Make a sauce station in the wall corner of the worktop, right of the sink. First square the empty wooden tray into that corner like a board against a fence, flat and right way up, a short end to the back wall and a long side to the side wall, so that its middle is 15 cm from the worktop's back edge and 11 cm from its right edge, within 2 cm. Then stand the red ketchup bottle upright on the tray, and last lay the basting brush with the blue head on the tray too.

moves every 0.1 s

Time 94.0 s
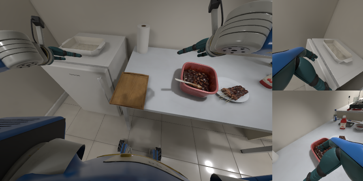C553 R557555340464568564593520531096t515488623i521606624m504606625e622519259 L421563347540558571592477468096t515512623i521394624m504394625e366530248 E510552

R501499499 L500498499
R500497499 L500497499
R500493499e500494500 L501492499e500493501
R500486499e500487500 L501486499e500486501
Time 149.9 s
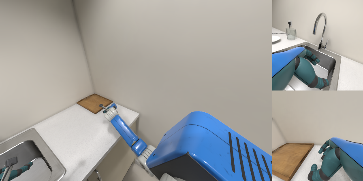C530 R438632404430558542551499586025t517520607i516577609m506543575e516630306 L385609290479561576596500526060t515490625i521416626m504416625e390610188 E454529

R501482446499495497500t500505498i500498500m500500499e520511486
R502481445498495497500t501513496i501492496m500500497
R502481445498495497500t500501500i500497499m501500500e512508485
R502481445499495498500i501496499e516505493
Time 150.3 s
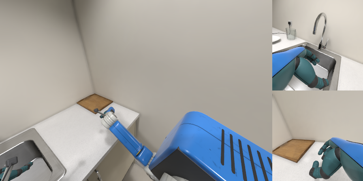C530 R439624379430562536545499589014t517527605i517570607m506543573e523634299 L385609290479561576596500526060t515490625i521416626m504416625e391610188 E454529

R502481446499495498500t500503499i501491497m500500498e513504494
R502482446498495497500t500498501i500501501m499500500e506505490
R502482446498495497500e500505487
R502481446499495497500m500500502e501503492
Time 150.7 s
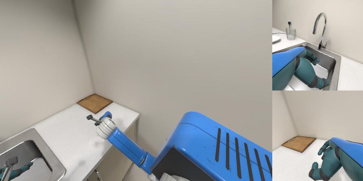C530 R439617357430565530539499592017t517524606i517569607m506543574e526636295 L385609290479561576596500526060t515490625i521416626m504416625e390610188 E454529

R502481448499495498500e502500502
R502485457499496498500e500498504
R502489467499497498500e497499501
R501493482
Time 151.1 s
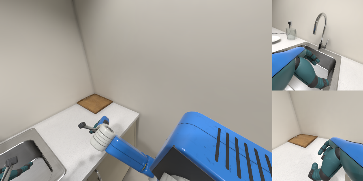C530 R440612341430567526534499594018t517523607i517570608m506543574e527636295 L385609290479561576596500526060t515490625i521416626m504416625e390610188 E454529

hold
hold
hold
hold
E508502
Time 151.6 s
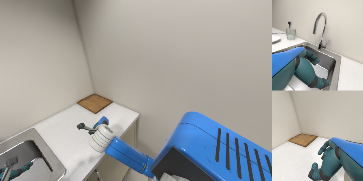C530 R440612341430567526534499594018t517523607i517570608m506543574e526636295 L385609290479561576596500526060t515490625i521416626m504416625e390610189 E454529

E532507
E565514
E596521
E615525
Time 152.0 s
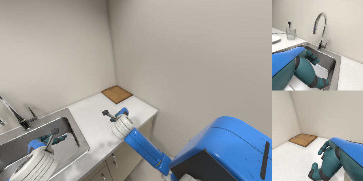C533 R475610353440567545559499580018t517523607i517570608m506543574e545634284 L408608320502561579600500498060t515490625i521416626m504416625e385608221 E471532

E619525
E605522
E574516
hold
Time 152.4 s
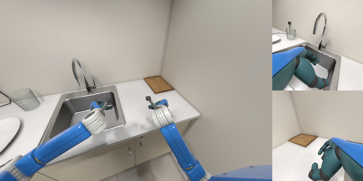C538 R530608351464567565587499549018t517523607i517570608m506543574e566632260 L456605349534561571590500457060t515490625i521416626m504416625e393606268 E495537

hold
hold
hold
hold
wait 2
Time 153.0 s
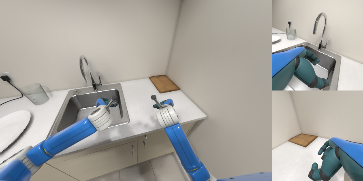C539 R534608350466567566589499546018t517523607i517570608m506543574e567632257 L460605350537561570589500454060t515490625i521416626m504416625e395606272 E497538

B499502500
B496506500
B492513500
B488520500
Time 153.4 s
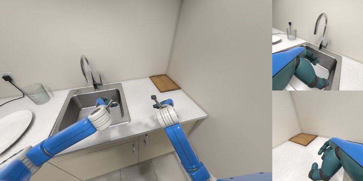C539 R534608350466567566589500546018t517523607i517570608m506543574e566632257 L459605350536561570589500454060t515490625i521416626m504416625e394606272 E497538

B484527500
B480534500
B477539500
B474544500
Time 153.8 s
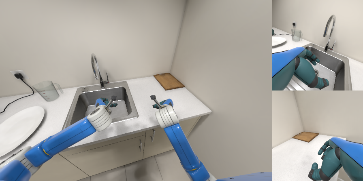C539 R533608350466567566589500546018t517523607i517570608m506543574e568632259 L459605350537561570589500454060t515490625i521416626m504416625e396606273 E497538

B471548500
B470551500
B467555500
B466558500
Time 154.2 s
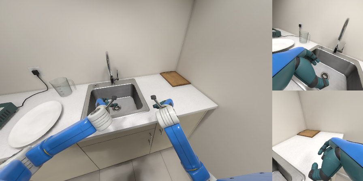C539 R534608350466567566589500546018t517523607i517570608m506543574e569632259 L459605350537561570589500454060t515490625i521416626m504416625e397606273 E497538

B465560500
B464561500
B464560500
B465559500
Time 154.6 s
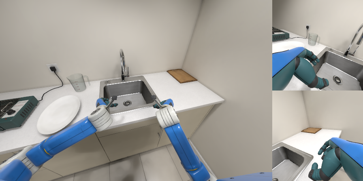C539 R535608350466567566589499546018t517523607i517570608m506543574e570632260 L460605350537561570589500454060t515490625i521416626m504416625e398606274 E497538

B466557500
B467556500
B469553500
B471549500
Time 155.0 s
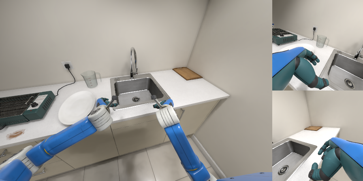C539 R535608350467567566589499546018t517523607i517570608m506543574e570632259 L460605350537561570589500454060t515490625i521416626m504416625e398606274 E497538

B474543500
B477538500
B481533500
B484527500
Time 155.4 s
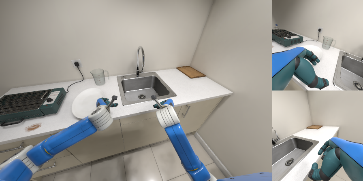C539 R535608350467567566589499546018t517523607i517570608m506543574e570632259 L461605351537561570589500454060t515490625i521416626m504416625e398606274 E497538

B488520500
B492513500
hold
B499502500
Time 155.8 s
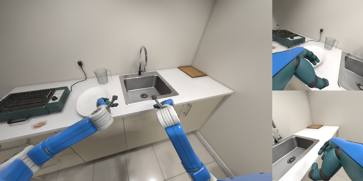C539 R536608350467567566589499546018t517523607i517570608m506543574e569632258 L461605351537561570589500454060t515490625i521416626m504416625e397606273 E497538

B499504500
B498508499
B497512499
B496517499
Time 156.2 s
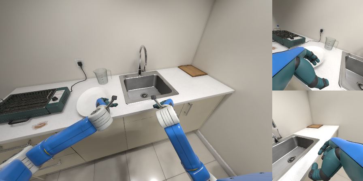C539 R534608350466567566589500546018t517523607i517570608m506543574e566632258 L459605350536561570589500454060t515490625i521416626m504416625e394606272 E497538

B495521499
B494524499
B494527499
B493531498
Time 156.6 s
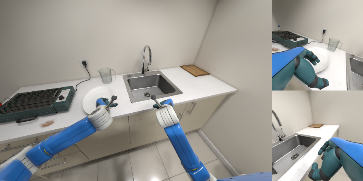C539 R534608350466567566589500546018t517523607i517570608m506543574e568632258 L459605350537561570589500454060t515490625i521416626m504416625e396606272 E497538

B492534498
B490538498
B490542498
B489545497
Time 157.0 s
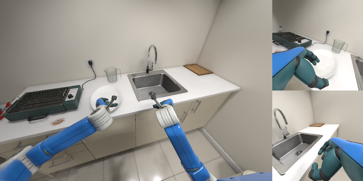C539 R534608350466567566589500546018t517523607i517570608m506543574e568632258 L459605350537561570589500454060t515490625i521416626m504416625e396606272 E497538

B488547497
B488550498
B488553498
B487556497
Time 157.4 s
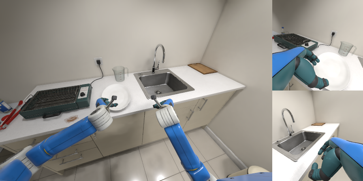C539 R534608350466567566589500546018t517523607i517570608m506543574e569632258 L459605350537561570589500454060t515490625i521416626m504416625e397606272 E497538

B485558497
B485561497
B485562497
B485564496
